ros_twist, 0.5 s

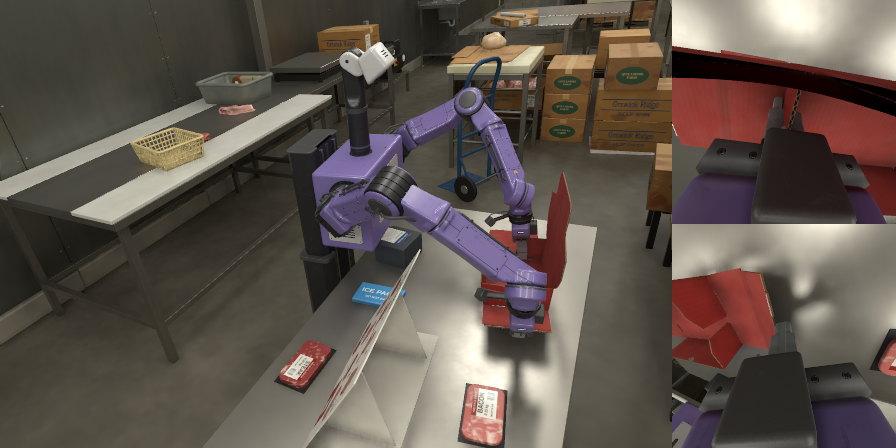R 541 -317 59, -3 35 -93, 11 -93 -36, 0. L 518 87 16, 11 1 -99, 9 -100 0, 6. Base. Camera 570 -1236 883, -40 77 -49, 91 40 -12

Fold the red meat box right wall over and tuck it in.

right_twist: {linear: {x: -0.010, y: 0.088, z: 0.105}, angular: {x: -0.25, y: -0.03, z: 0.00}}
right_gripper: {position: 0.000}
left_twist: {linear: {x: 0.000, y: 0.000, z: 0.000}, angular: {x: 0.00, y: 0.00, z: 0.00}}
left_gripper: {position: 0.000}
cmd_vel: {linear: {x: 0.000, y: 0.000}, angular: {z: 0.000}}
